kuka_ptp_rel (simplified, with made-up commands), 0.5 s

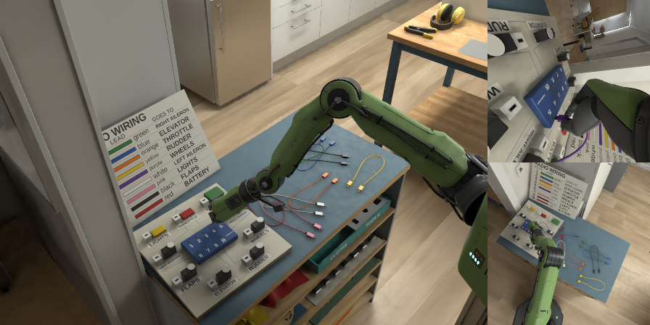R joints -52 136 94 -23 92, 602 -477 955, 27 -60 -75, 91 42 -1, 1, tips 16 35 124, 16 58 126, 7 45 63, -10 43 56. Torso joints 666. Base. Camera 735 423 1941, -18 -73 -66, -96 27 -4

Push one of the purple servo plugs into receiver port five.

PTP_REL {A1 -0.72, A2 0.36, A3 -0.69, A4 1.22, A5 -1.11}
GRIP(0.2)
